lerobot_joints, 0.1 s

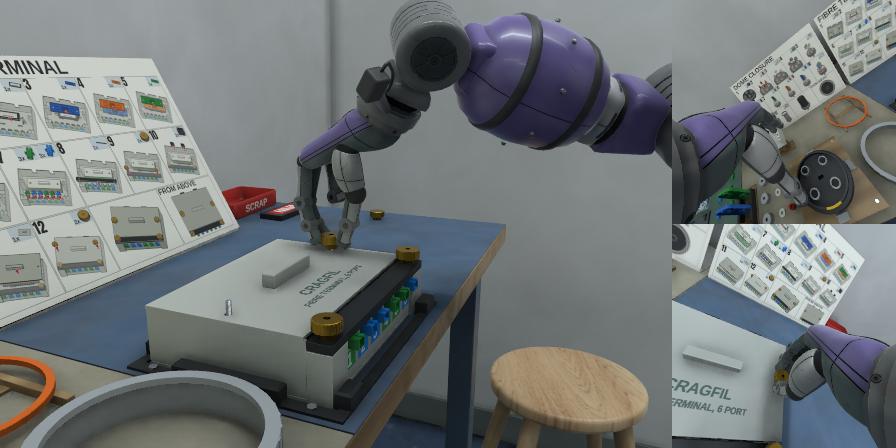R joints 20 23 -28 117 -3 -85 48, 423 -157 74, 1 1 -100, 97 -26 0, 17, tips 15 30 125, 24 61 125, 7 63 126, -10 42 56. L joints 64 91 -57 125 62 -55 43, 412 353 255, 0 0 -100, -100 0 0, 96, tips 15 12 123, 21 -106 124, 4 -106 125, -13 -107 122. Torso joints 511. Base. Camera 156 400 245, 41 -88 -25, -91 -42 -1
{"right_j1.pos": 20.0, "right_j2.pos": 23.0, "right_j3.pos": -27.5, "right_j4.pos": 117.1, "right_j5.pos": -3.3, "right_j6.pos": -84.8, "right_j7.pos": 48.0, "right_grip.pos": 17, "right_thumb_x.pos": 14.9, "right_thumb_y.pos": 30.4, "right_thumb_z.pos": 124.7, "right_index_x.pos": 24.1, "right_index_y.pos": 61.0, "right_index_z.pos": 125.5, "right_middle_x.pos": 6.6, "right_middle_y.pos": 63.1, "right_middle_z.pos": 126.0, "right_ring_x.pos": -10.3, "right_ring_y.pos": 42.3, "right_ring_z.pos": 56.4, "left_j1.pos": 64.1, "left_j2.pos": 90.8, "left_j3.pos": -57.2, "left_j4.pos": 124.7, "left_j5.pos": 61.6, "left_j6.pos": -54.6, "left_j7.pos": 43.4, "left_grip.pos": 100, "left_thumb_x.pos": 15.0, "left_thumb_y.pos": 12.0, "left_thumb_z.pos": 123.1, "left_index_x.pos": 21.1, "left_index_y.pos": -105.7, "left_index_z.pos": 124.2, "left_middle_x.pos": 3.9, "left_middle_y.pos": -106.2, "left_middle_z.pos": 125.3, "left_ring_x.pos": -12.6, "left_ring_y.pos": -106.9, "left_ring_z.pos": 121.5, "t1.pos": 510.8, "forward.pos": 0.0, "left.pos": 0.0, "turn_left.pos": 0.0}

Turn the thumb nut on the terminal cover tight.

{"right_j1.pos": 20.1, "right_j2.pos": 23.6, "right_j3.pos": -27.8, "right_j4.pos": 117.2, "right_j5.pos": -2.6, "right_j6.pos": -84.6, "right_j7.pos": 46.8, "right_grip.pos": 19, "right_thumb_x.pos": 15.0, "right_thumb_y.pos": 29.2, "right_thumb_z.pos": 124.0, "right_index_x.pos": 24.0, "right_index_y.pos": 62.6, "right_index_z.pos": 124.9, "right_middle_x.pos": 6.5, "right_middle_y.pos": 64.7, "right_middle_z.pos": 125.4, "right_ring_x.pos": -10.3, "right_ring_y.pos": 41.2, "right_ring_z.pos": 57.4, "left_j1.pos": 64.1, "left_j2.pos": 90.7, "left_j3.pos": -57.2, "left_j4.pos": 124.8, "left_j5.pos": 61.5, "left_j6.pos": -54.6, "left_j7.pos": 43.5, "left_grip.pos": 100, "left_thumb_x.pos": 15.0, "left_thumb_y.pos": 12.0, "left_thumb_z.pos": 123.1, "left_index_x.pos": 21.1, "left_index_y.pos": -105.6, "left_index_z.pos": 124.2, "left_middle_x.pos": 3.9, "left_middle_y.pos": -106.2, "left_middle_z.pos": 125.3, "left_ring_x.pos": -12.6, "left_ring_y.pos": -106.9, "left_ring_z.pos": 121.5, "t1.pos": 510.8, "forward.pos": 0.0, "left.pos": -0.2, "turn_left.pos": 0.0}
